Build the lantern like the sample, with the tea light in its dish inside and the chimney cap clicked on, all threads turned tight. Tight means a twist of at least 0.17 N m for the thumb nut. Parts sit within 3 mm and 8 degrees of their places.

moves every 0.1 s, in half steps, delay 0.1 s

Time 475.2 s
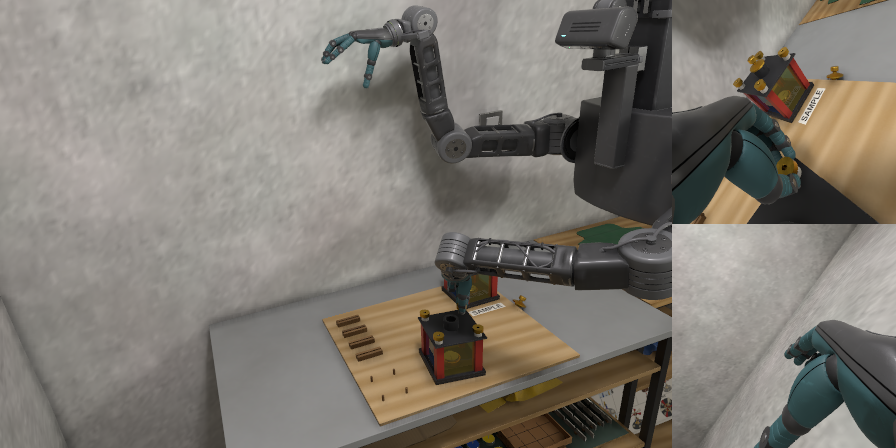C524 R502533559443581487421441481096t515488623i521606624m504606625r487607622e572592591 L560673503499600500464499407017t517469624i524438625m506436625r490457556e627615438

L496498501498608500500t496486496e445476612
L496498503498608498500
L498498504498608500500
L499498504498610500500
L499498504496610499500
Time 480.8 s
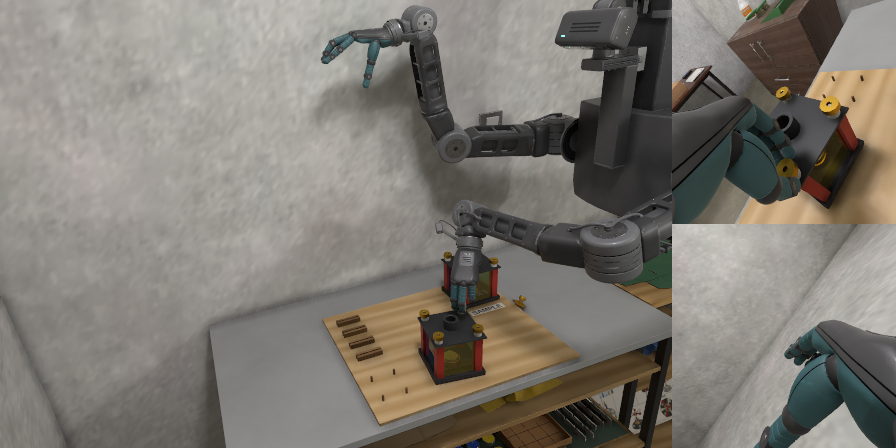C524 R502533559443581487422441481096t515488623i521606624m504606625r487607622e572592591 L559673504499600500532500595020t515472625i524437626m506436626r490460566e619616454

Lt500495499i499503499m500506499
Lt501489497i499505498m499509498r500500497
Lt501487496
L500500502500516500500t501487496i499506498m500508497r500500497e499482490
L500500500500556500500m500508497r500500497e508456457
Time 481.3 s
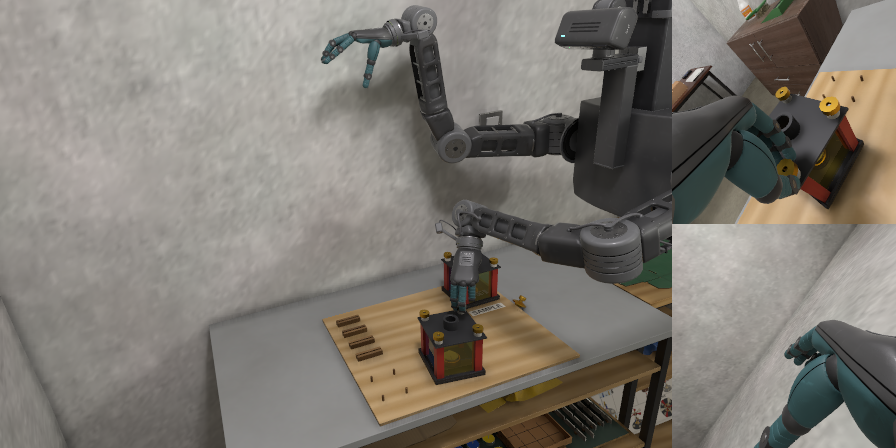C524 R502533559443581487422441481096t515488623i521606624m504606625r487607622e572592591 L559673504499600500533500594017t516470624i524439625m506437626r490460563e619616454

L500500498500590498500t500488497m500509497
L502500498498606498500r500500497
L500500498500608500500t499485496i499506498r500500497
L500500498500608500500t499483495i499507498m500509497
L501502496500606500500t499482494m500509496r500499497e552482426
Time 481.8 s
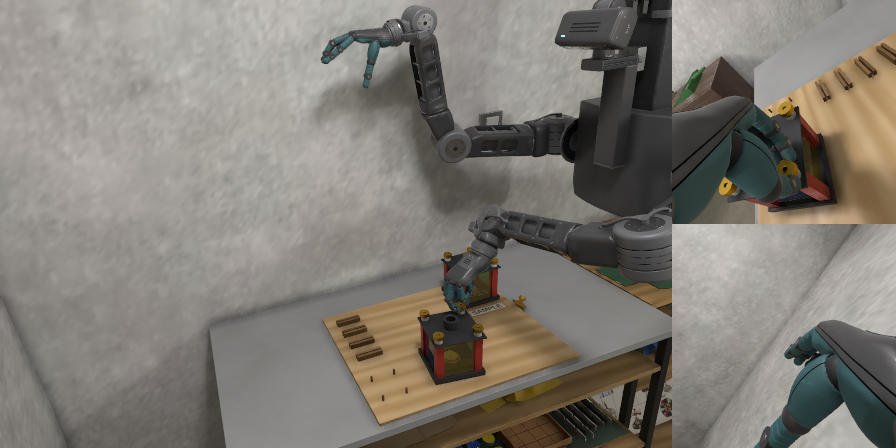C524 R502533559443581487422441481096t515488623i521606624m504606625r487607622e572592591 L559673504500600500592500539017t516470624i524440625m506438626r490460559e625607438

L501502496500606500500
L499500496500600500500e538474453
L499502494502586500500r500499499
L497502494502574500500
L497500496500570500500
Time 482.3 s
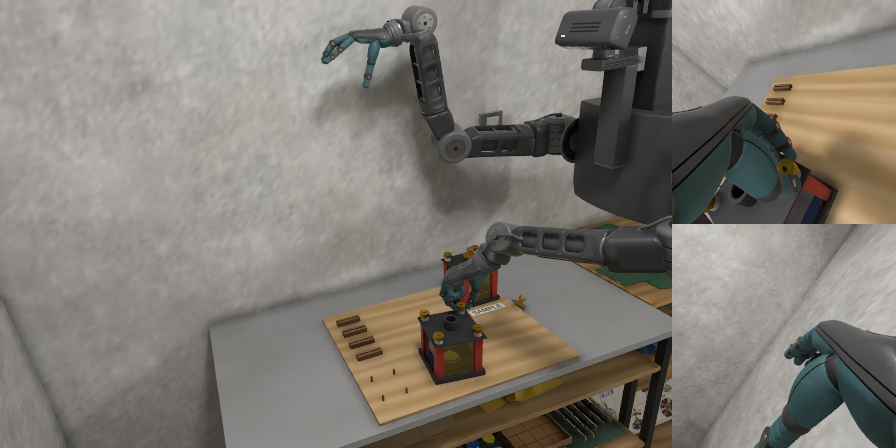C524 R502533559443581487422441481096t515488623i521606624m504606625r487607622e573592591 L560673504500600499589500455016t517470624i524440625m506437626r490458556e636602424

L495500495500568500500
L493500495500566500500
L492500497500564500500
L492500497500570500500e491566519
L492500497500580500500e485586534
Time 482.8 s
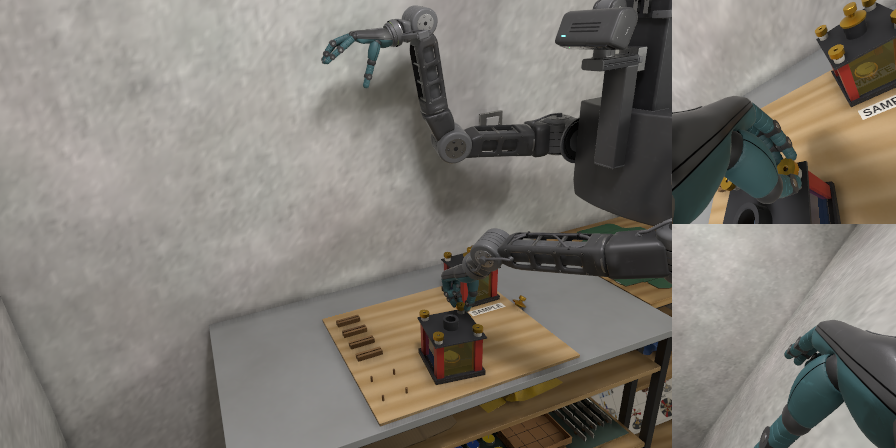C524 R502533559443581487421441481096t515488623i521606624m504606625r487607622e573592591 L560673504499600499547500412016t517470624i525439625m506438625r490458556e636603425

L494500497500588500500t497483495i498508497r500499500
L494500497500598500500
L494500499500606500500
L494500499498608500500
L496500501498608500500e440478607
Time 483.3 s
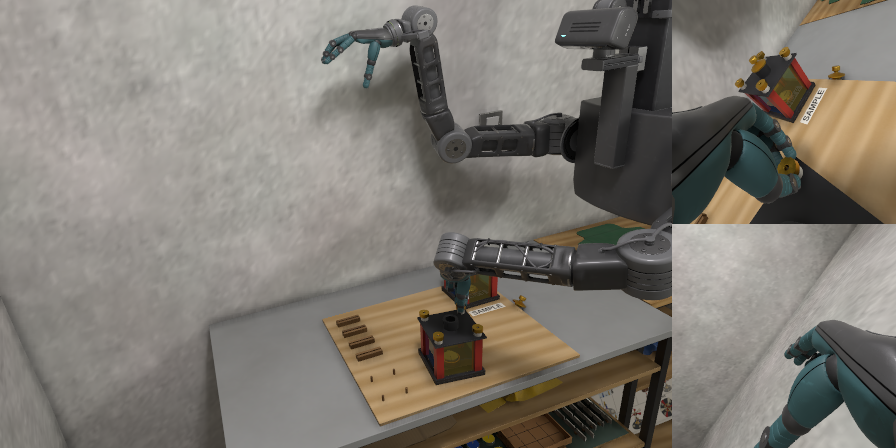C524 R502533559443581487421441481096t515488623i521606624m504606625r487607622e572592591 L559673503498600500464500407016t517469624i525438626m506438625r490457556e627616438

L496500501498608498500t497484495i498511497
L496500501498610500500
L496500501498610500500e470478611
L498500502496608499500
L498500502496608499500
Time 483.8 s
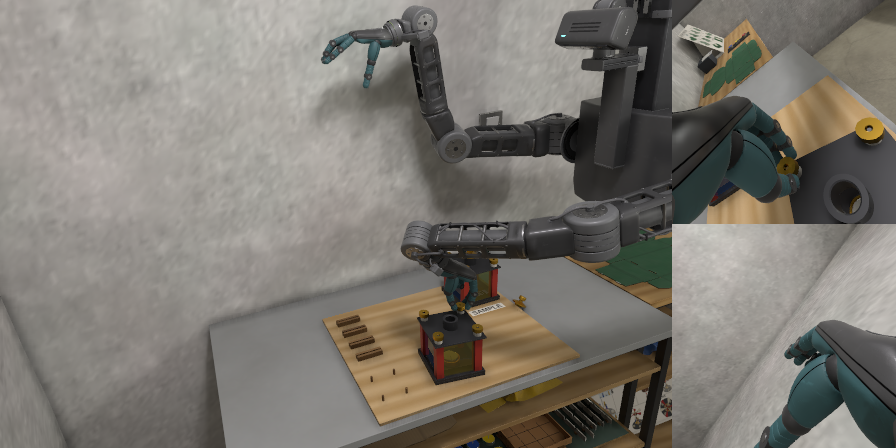C524 R502533559443581487421441481096t515488623i521606624m504606625r487607622e572592591 L559673504499600501403499478016t515469624i525438626m506437626r490457556e614611466

L498498502498592500500t499491497i498506498m500506498
L498498502498552500500t500498500i500501500m500501500
L498500502498516500500t501502500i500498500m500498500
L498500502498498500500t501504500i500496500m500497500
L500500502500480500500t500508499i500491499m500493499r500501501
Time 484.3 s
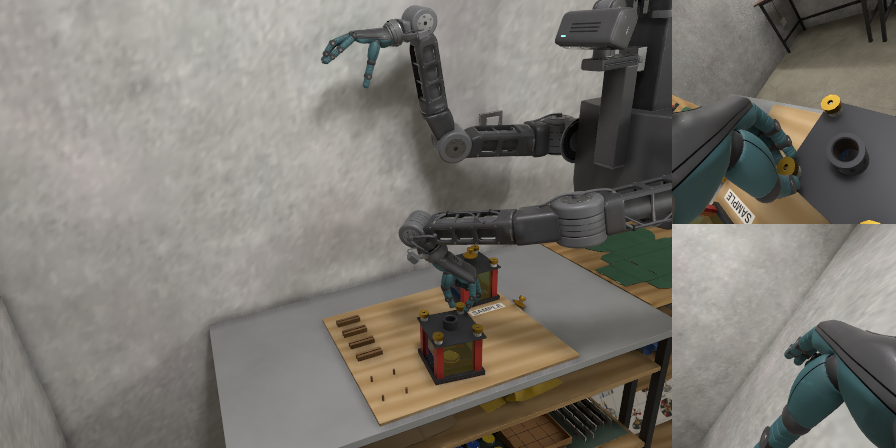C524 R502533559443581487422441481096t515488623i521606624m504606625r487607622e572592591 L559673504499600500404499529020t515470624i525436626m506434626r490457556e613608475

L500500500500442500500t500506500i499492499m500494499r500501505
L500500498500408500500m500496499r500501505
L501502496502394500500i499499500m500499500r500501505e511518429
L500500498502392500500i499501500m500501500r500501505
L502500498502392500500r500501505e530520393
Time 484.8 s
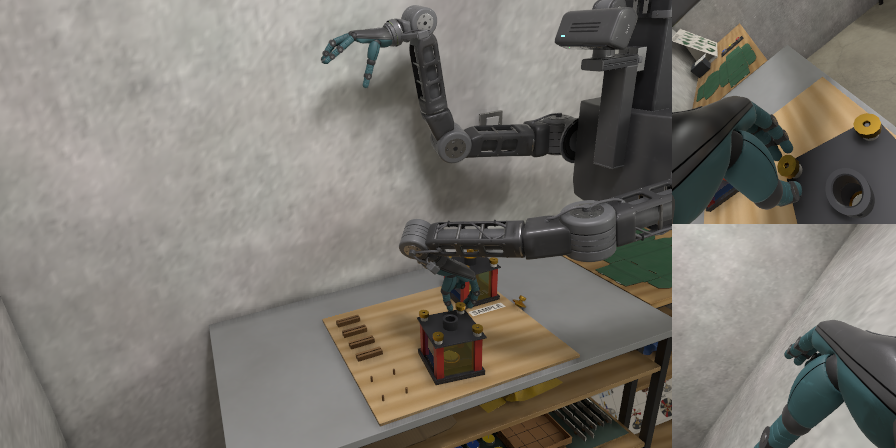C524 R502533559443581487422441481096t515488623i521606624m504606625r487607622e572592591 L559673504498600500407499463034t515477624i524428625m507428625r490459562e614612468

L502500500502392500500i500501500
L502500498504392501500e551518388
L502500498504392501500
L502500498502394500500e561504403
L504500501502396500500
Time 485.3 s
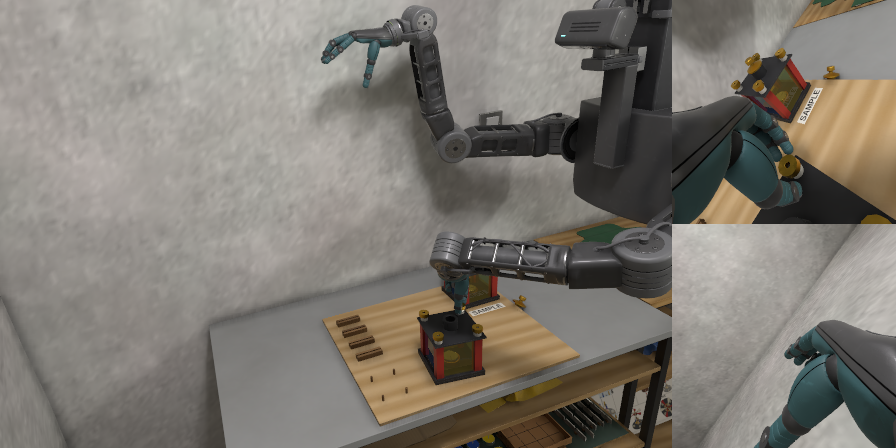C524 R502533559443581487422441481096t515488623i521606624m504606625r487607622e572592591 L559673503499600499478499402032t515477624i524429625m506429625r490459566e626616440

L502500502504404501500
L502500500504412501500e539476449
L502500500502418500500
L502498502502422500500e519478474
L504500502502426500500
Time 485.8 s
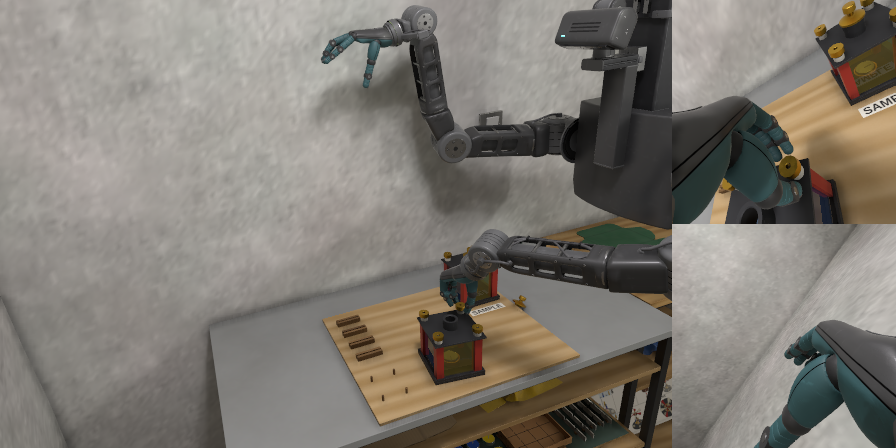C524 R502533559443581487422441481096t515488623i521606624m504606625r487607622e572592591 L559673503499600499557500418032t515477624i524429625m506429625r490459566e637612425

L504500502500424500500
L500500500500422500500
L498500502502416500500
L498500502502406500500
L500500502500396500500
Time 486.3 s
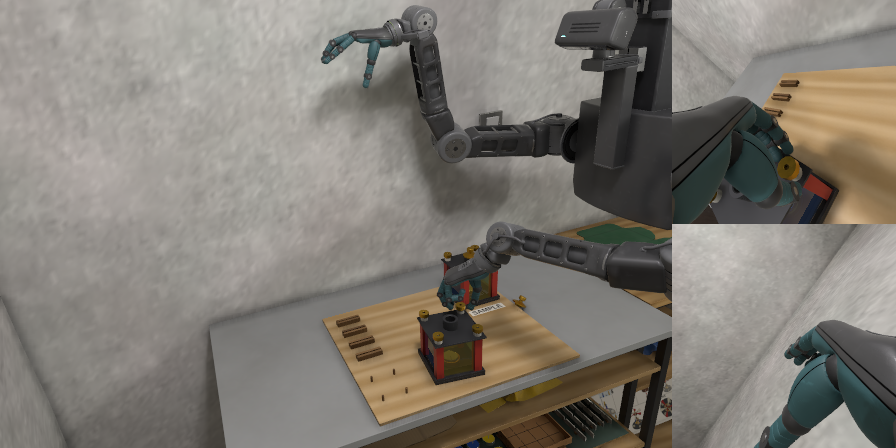C524 R502533559443581487422441481096t515488623i521606624m504606625r487607622e573592591 L559673503500600500597500475032t515477624i524429625m506429625r490459566e638612424

L498498502500392500500
L498500502500392500500e452528574
L498500502500392500500
L500500502498390500500e454524591
L502502502498390498500e454504591
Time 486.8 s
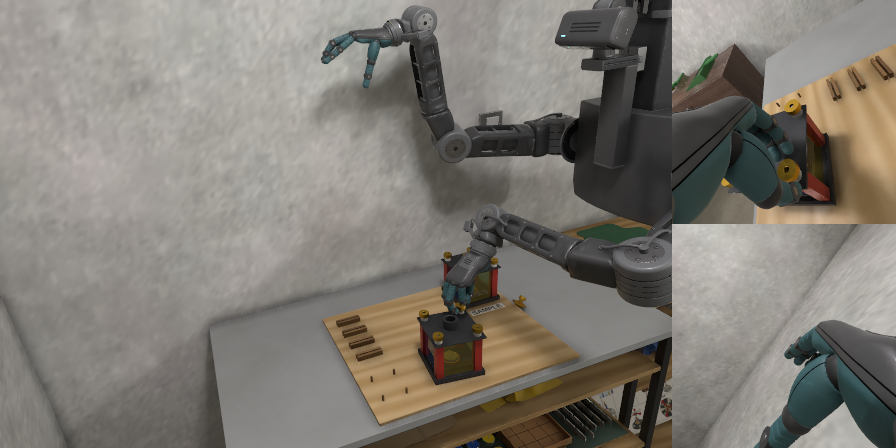C524 R502533559443581487422441481096t515488623i521606624m504606625r487607622e572592591 L559673504499600501576500566032t515477624i524429625m506429625r490459566e628621440

L502500502498404498500e457478579
L500498500498444500500
L500500498
hold
hold
